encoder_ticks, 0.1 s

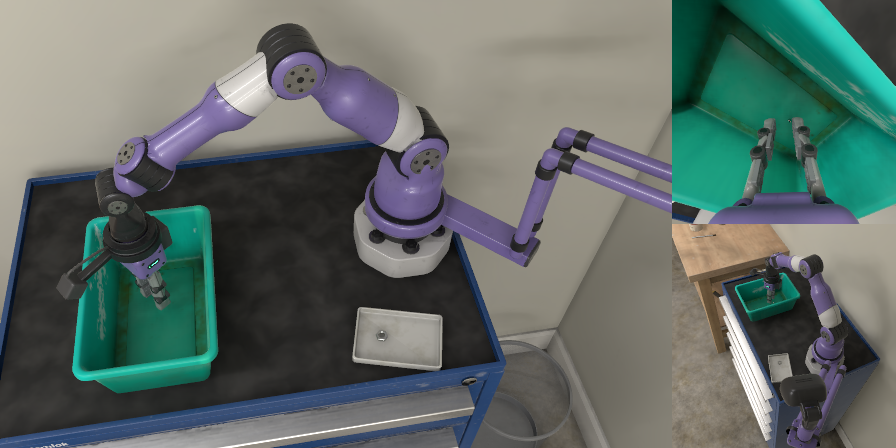R joints 35 38 88 0 55 -29, 311 -214 42, 0 0 -100, -9 -100 0, 20. Camera 569 278 801, -52 -37 -77, -58 81 0
2442,2475,3049,2045,2669,1716,20

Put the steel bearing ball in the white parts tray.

2456,2470,3062,2048,2662,1699,20
